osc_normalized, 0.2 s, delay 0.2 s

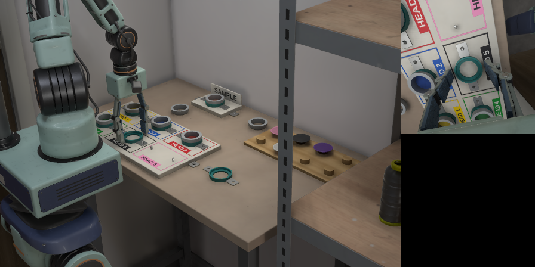R 309 182 40, 1 0 -100, -100 -3 -1, 71. Base. Camera -537 -1224 876, 54 70 -47, 77 -63 -5

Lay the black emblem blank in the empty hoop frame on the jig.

[0.189, -0.191, 0.071, 0.000, 0.000, 0.000, 0.11, 0.000, 0.000, 0.000]
